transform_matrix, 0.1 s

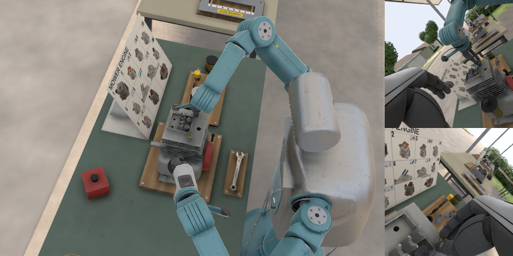R 478 -133 1016, 0 0 -100, 9 -100 0, 6, tips 15 36 125, 21 56 125, 4 59 126. L 479 212 1127, 13 -32 -94, -35 87 -34, 82, tips 15 2 125, 21 -96 126, 4 -96 125. Base. Camera 459 779 2169, 1 -59 -81, -99 -14 9
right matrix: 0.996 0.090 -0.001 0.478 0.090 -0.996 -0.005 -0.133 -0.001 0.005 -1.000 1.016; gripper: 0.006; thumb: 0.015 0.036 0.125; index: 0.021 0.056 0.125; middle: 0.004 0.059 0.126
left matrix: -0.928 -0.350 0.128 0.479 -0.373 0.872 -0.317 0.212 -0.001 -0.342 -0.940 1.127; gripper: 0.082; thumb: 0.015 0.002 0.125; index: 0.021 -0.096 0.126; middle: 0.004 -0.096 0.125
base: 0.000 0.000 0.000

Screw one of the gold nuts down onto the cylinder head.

right matrix: 0.922 -0.386 0.001 0.478 -0.386 -0.922 -0.003 -0.134 0.002 0.002 -1.000 1.015; gripper: 0.000; thumb: 0.016 0.048 0.121; index: 0.021 0.052 0.123; middle: 0.004 0.053 0.124
left matrix: -0.928 -0.349 0.128 0.479 -0.372 0.872 -0.317 0.211 -0.001 -0.342 -0.940 1.127
